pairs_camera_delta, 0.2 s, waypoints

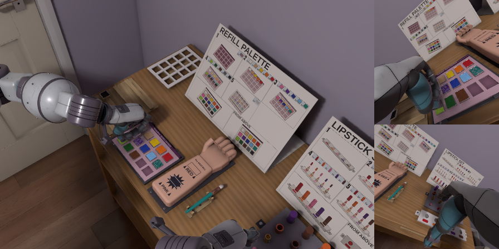R 79 303 896, 0 59 81, 83 -45 33, 119, tips 21 -14 152, 30 130 154, 6 130 155. L -173 27 1273, 4 52 85, -78 55 -30, 10, tips 24 -36 133, 26 -79 135, 9 -55 81. Camera 1083, 0 -59 -81

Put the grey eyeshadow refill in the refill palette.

R: position x=+0 y=+0 z=+0 rotation rx=+0.1 ry=+0.0 rz=+0.0 | L: position x=+12 y=+43 z=-27 rotation rx=+0.1 ry=-0.2 rz=+0.3 grip=-4 thumb thumb_x=+0 thumb_y=-2 thumb_z=-1 index index_x=+0 index_y=+3 index_z=-1 middle middle_x=+0 middle_y=+0 middle_z=+0
